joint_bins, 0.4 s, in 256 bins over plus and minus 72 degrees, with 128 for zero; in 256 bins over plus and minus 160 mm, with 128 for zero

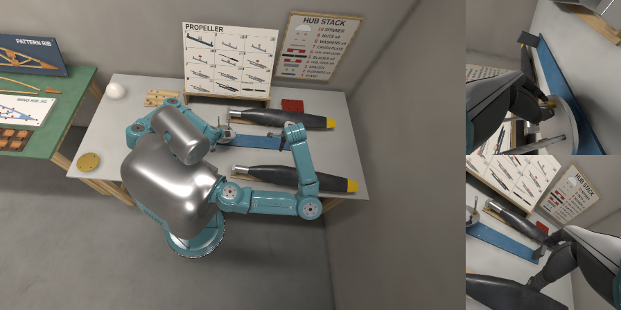R joints 93 66 -44 119 85 -97 34, 452 -293 355, 0 0 -100, 97 26 0, 96, tips 15 -12 123, 21 106 124, 4 106 125. L joints 75 19 -88 121 22 -92 42, 454 14 95, 34 33 -88, -70 71 0, 9, tips 16 -30 124, 16 -62 126, 6 -46 62. Torso joints 273. Base. Camera -152 -368 1199, 41 23 -88, 55 -83 4

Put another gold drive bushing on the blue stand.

128 128 128 128 128 128 128 255 128 128 128 128 128 128 128 128 128 128 128 128 128 128 128 128 45 128 130 128 127 125 128 128 129 136 128 128 128 128
